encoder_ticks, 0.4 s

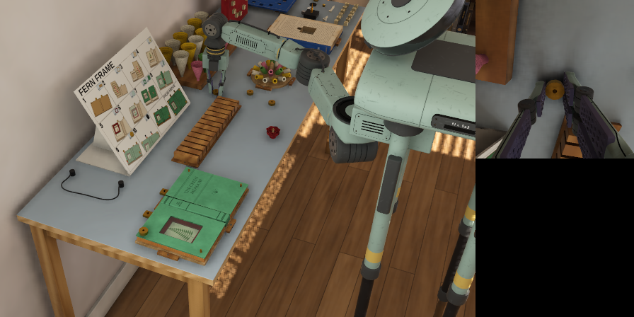R joints 61 93 -83 58 89 -97 -106, 785 -352 21, 0 1 -100, -98 -21 0, 22. Torso joints 603. Base. Camera 32 1347 1220, 28 -72 -63, -93 -38 1
2743,3101,1105,2705,3057,940,847,22,603,0,0,2048

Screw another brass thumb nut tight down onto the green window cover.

2761,3147,1124,2766,3095,903,752,19,603,0,0,2048
